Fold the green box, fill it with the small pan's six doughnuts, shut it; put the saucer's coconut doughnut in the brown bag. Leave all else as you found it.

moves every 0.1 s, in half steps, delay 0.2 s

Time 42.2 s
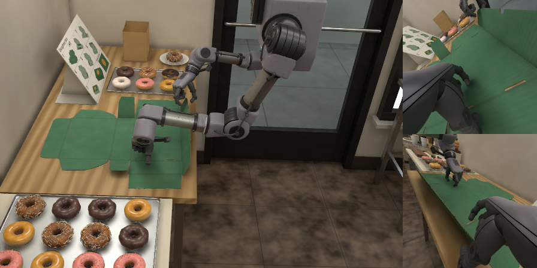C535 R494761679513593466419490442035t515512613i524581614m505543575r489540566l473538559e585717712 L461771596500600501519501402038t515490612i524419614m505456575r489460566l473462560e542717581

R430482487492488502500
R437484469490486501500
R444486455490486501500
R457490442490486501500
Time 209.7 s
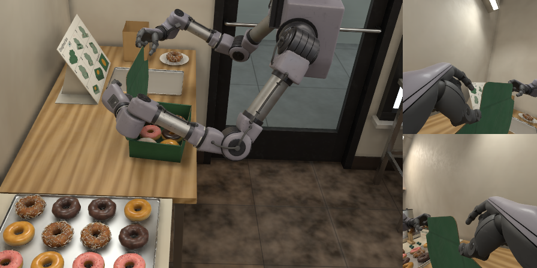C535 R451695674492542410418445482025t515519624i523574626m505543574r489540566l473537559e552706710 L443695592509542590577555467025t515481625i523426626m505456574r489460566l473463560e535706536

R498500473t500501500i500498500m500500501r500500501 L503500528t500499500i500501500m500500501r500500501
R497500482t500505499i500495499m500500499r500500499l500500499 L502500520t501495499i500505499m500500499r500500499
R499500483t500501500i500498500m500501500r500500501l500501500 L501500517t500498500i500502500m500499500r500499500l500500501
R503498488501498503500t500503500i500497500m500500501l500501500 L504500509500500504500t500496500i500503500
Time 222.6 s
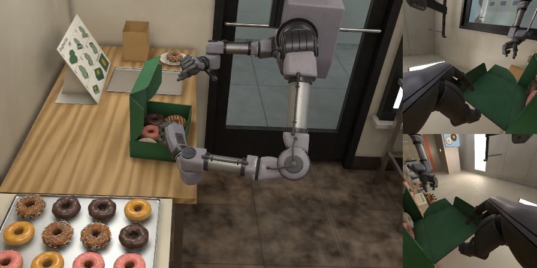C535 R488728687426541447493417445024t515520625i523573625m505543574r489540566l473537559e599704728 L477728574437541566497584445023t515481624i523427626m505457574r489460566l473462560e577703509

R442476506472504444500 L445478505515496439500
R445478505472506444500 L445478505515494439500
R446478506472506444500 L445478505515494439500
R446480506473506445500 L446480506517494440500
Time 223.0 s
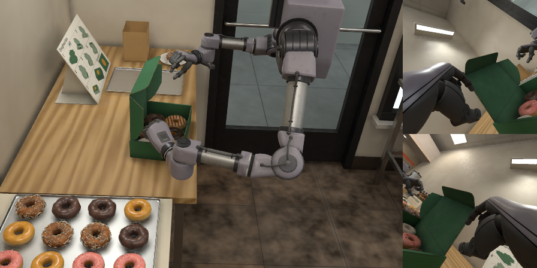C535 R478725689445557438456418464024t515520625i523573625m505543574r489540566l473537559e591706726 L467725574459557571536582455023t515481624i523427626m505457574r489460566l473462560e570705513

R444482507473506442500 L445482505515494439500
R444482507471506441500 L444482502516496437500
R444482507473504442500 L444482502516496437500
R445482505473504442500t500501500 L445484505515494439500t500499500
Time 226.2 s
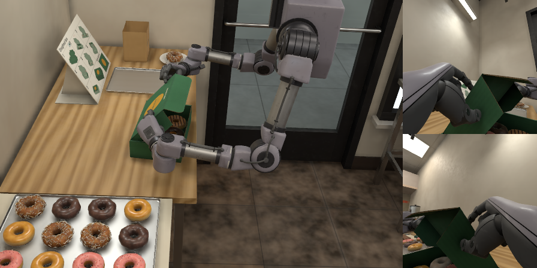C535 R479730665481538409438424481016t515526624i523570625m505543568r488541560l473538554e579716706 L471730595502538593557576468026t515482624i523426626m505457574r489460566l473462559e559715535

R518518497504492505500t500501500i500499499m500500499r500499500l500500499 L517516496498508506500
R516500501510498480500r500500499 L515500495485502483500t500502500i500498500
R515494502515502469500t500501500i500500499 L515494495477498473500t500502500
R513492501516504467500 L512492496478496472500i500498500
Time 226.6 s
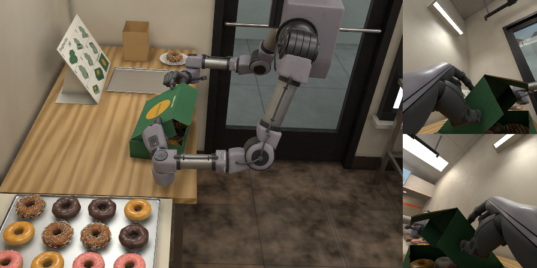C535 R483735665484536408448418477018t515524624i523570625m505543569r489541561l473538555e579716706 L475735594505536593545582466027t515483624i523425626m505457574r489460566l473462559e559715535

R511490502514506466500t501499500i500499500 L509490496478494472500t500502500i500498500
R511490502514506466500t501498500i500501500 L510490495478494472500i500498500
R512490500515504469500t501493500i501505500m500500501l500500501 L510490495479496473500i500498500
R510490499515504469500t501495500i500503500m500500502r500500502l500500502 L509490496479496473500
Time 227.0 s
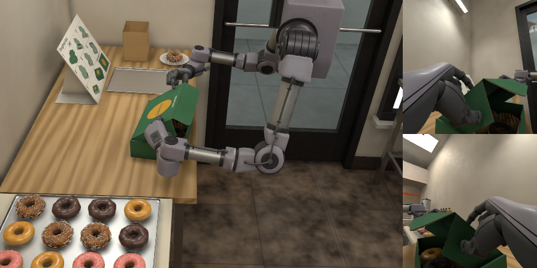C535 R486733665492549413429436471019t515524624i523572625m505543568r489541561l473538554e586716708 L478734593512550586563563455030t515485624i523423626m505457574r489460566l473462559e566715531

R509490501513506468500t501492500i501505500m500500503l500499502 L509490496481494471500t500502500i500498500
R511490502509506468500i500502500m500500503r500499503l500499502 L509492496483494470500
R512490500504508467500t500494500i501505500m500500503r500499503l500499502 L510490499488492471500t500504500i500496500
R508490498503510466500t499499501i500502501m500500503l500500502 L510488499492490469500t500502500i500499500
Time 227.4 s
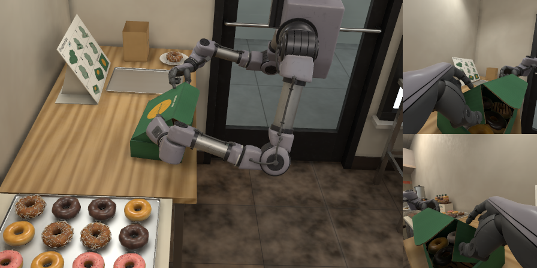C535 R489732666502559419415459468029t516517624i523577625m505543570r489541562l473538556e589717708 L481732592521559578576541449033t515487624i524420626m505457574r489460566l473462559e568715530

R511490498501510465500t499497501i500505501r500500502l500500502 L513490499493490467500t500504500i500496500
R511490498500510467500t499499500i500502500 L510492499493490467500t500502500i500499500
R510490499498510466500t500495500i500504500 L512490500494490465500t500505500i500496500
R511490498498510466500t500498500i500502500 L512490500494488465500t500502500i500498500
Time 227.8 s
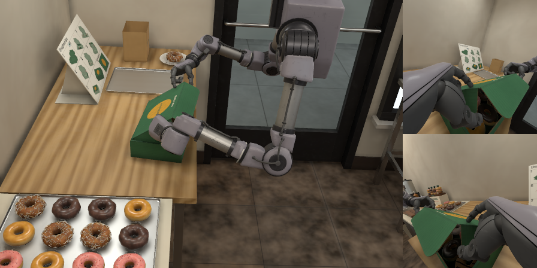C535 R492730666512558419405483474035t515513625i524582626m505543574r489540565l473537559e590717706 L483730591529558576587518453039t515490624i524415626m505457574r489460566l473462559e570716530

R511490498500512467500t500495500i500504500 L510490499493488467500t500505500i500495500
R509492496500512467500t500498500i500502500 L511492502493488470500t500502500i500498500
R507494493498518480500t500495500i500505500 L510496506497484479500t500503500i500497500
R504498486498526492500t500497500i500503500 L507498512499476490500t500499500i500501500
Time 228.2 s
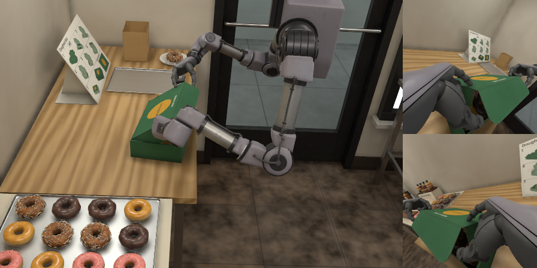C535 R494727665519553418402507483041t515509624i524586626m505543574r489540566l473537559e589718704 L486727591536553576592493461046t515494624i524410626m505457574r489460566l473462559e570716532

R505502484499528497500t500497500i500502500 L509500513499470497500t501494500i500506500m500500499r500500499l500500499
R504500483499530497500t501500500 L508500514501468498500t501491500i499510500m500500497r500500497l500500497
R502500485501530498500t500502500i500499500 L506500516501470498500t501489500i499512500
R502500485500528500500t501507500i500495500m500500499r500500499l500500499 L505502515498474499500t500504500i500501500m500500501r500500501l500500501
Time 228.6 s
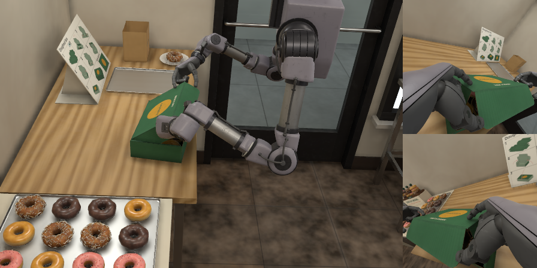C535 R495727663506551414401515501047t515505624i524589626m505543574r489540566l473537559e596721694 L487727594525552582597485480043t515492624i524411625m505457574r489460565l473462559e579719538

R502500489500518500500t500501500i500500499m500500501r500500501l500500501 L504502509500484500500i500497500
Ri500500499 L502500504500494500500i500494500
R498500499500500500500t500497500i500501500r500500501l500500501
Rt500498500
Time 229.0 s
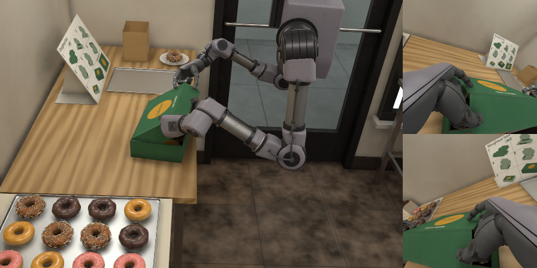C535 R495727660492551415403516518042t515508624i524587625m505543574r489540566l473537559e600722683 L487727596512551585599485495042t515493624i524414626m505457574r489460565l473462559e585721547

R500502500501500503500t500501500i500497500 L502502501501500503500t500498500i500502500
R503508499500500514500t500502500i500496500m500500499r500500499 L500508500503500514500t500496500i500504500
R506514499501502529500t500507500i499492500m500500497r500500497l500500498 L500514500506502528500t500492500i499508500m500500497r500499498l500500498
R507518497502502537500l500500497 L503518499506502535500t500489500i499511500r500500497
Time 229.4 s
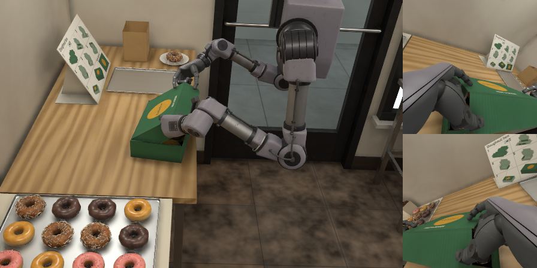C535 R494727660491551415402513518043t515506624i524586625m505543575r489540567l473537560e602722684 L487727596511551585599487495044t515494624i524413626m505457574r489460566l473462559e587721547

R507518497502502537500t500507500i500493500m500500497r500500497 L502518497507500538500t500492500i499507500m500500497r500500497l500500497
R503518499502502537500t500507500i500494500m500500497r500500497l500500497 L501518498507500538500t500492499i499508499m500500497r500500497
R503518499501502536500t500507499i500494499m500500497r500500497 L501518498508500536500m500500497r500500497l500500498
R498520499498500537500t500507499i500495499m500500497 L497520498511502535500t500489499i499510499m500500497l500500498
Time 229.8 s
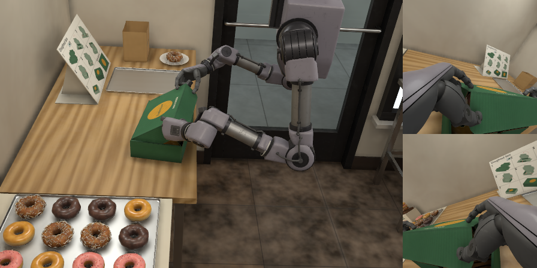C535 R495730660477549416403487519033t516513624i523578626m505543571r489540563l473537557e611720684 L487730596499548588599513494030t515485625i523422626m505457571r489460563l473462557e593719543

R496522500495500537500t500508499i500493499r500501498l500501498 L496522500512502534500t500491499i499509499m500500497r500500497l500500498
R497526501496500533500t500509499i500492499m500501498r500501498 L496526500511502531500m500500497l500499498
R502530501498498529500t500509499i499492499m500501497r500501498l500501498 L501530498511502528500t500495499
R507534500498496525500t500508499r500501498l500501498 L507534497509502523500t500501500i500499500m500500501r500500501l500500501
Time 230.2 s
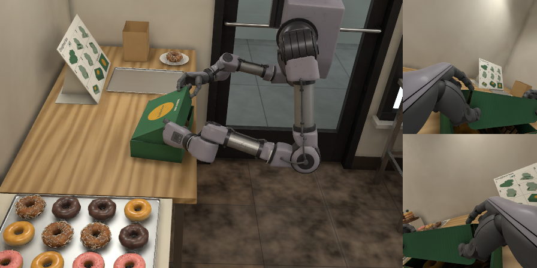C535 R494734659465539415410461519023t516519624i523571625m505543568r489541560l473538554e613719691 L486734597488540591592539495020t515478624i523429625m505457567r489460559l473462554e593717537

R512536500497498519500t500504500i500497500 L509538496508502517500m500500502r500500502
R512532500498500503500t500501500i500501500m500500501r500500501l500500501 L511532498503500502500t500503500i500498500
R512526500501502484500t500499500i500501500m500500502 L513524499495500485500
R513520499501502472500 L513518499491498473500
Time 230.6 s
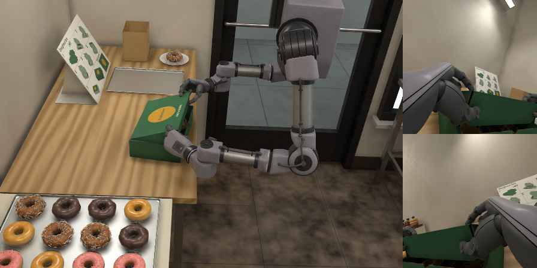C535 R496742659460532414417448520020t515522624i522569625m505544565r488542558l473539552e612718696 L487742596483532593585552497020t515478624i523429625m505457567r489460560l473462555e591717535

R509512496500502467500t501502500i500498500 L510512499490498467500i500499500
R506508499499500464500t501502500i500498500 L506508502491498466500
R503506499500500462500t500499500i500500499 L503506499492500464500t500502501i500498501m500500503r500500502l500500502
R504506498499500461500 L503506499492500464500i500498501r500500503
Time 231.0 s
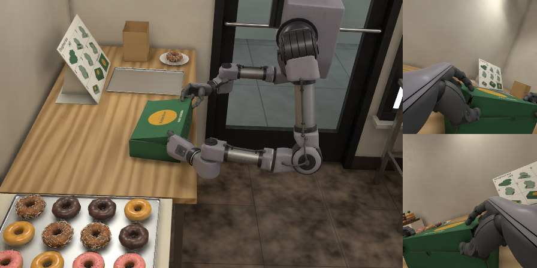C535 R498746659466540415408466521022t515521624i523571625m505544567r488541559l473539554e615718689 L490746596490540591594533496022t515479623i523427625m505457568r489460560l473462555e596717539

R504506498498500463500t500500499i500499500 L503504499492500464500t500503501i500498501m500500504r500500504l500501503
R503506499499500464500t500499500i500501500 L503504502492500464500t500503500i500498500m500500504r500500503
R503506499499500464500 L502506501492500464500t500501500i500499500r500500502l500500502
R503506499498500463500t500498500i500501500 L503506499492500464500t500502500i500498500
